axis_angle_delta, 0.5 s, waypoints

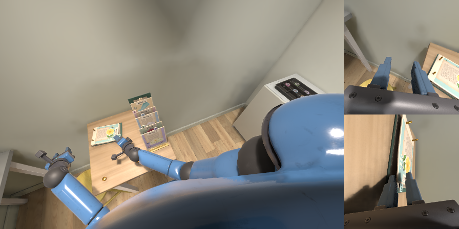R 538 190 833, 80 47 -38, 32 21 92, 20. L 499 442 938, 76 32 -56, 35 -94 -5, 42. Base. Camera 97 -25 1620, 52 -20 -83, -36 -93 0

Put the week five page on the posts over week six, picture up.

right position: -2.3 -1.4 3.5; rotation: 0.05 -0.63 0.77 2.7
left position: 0.0 0.0 0.0
base: 0.0 0.0 0.0
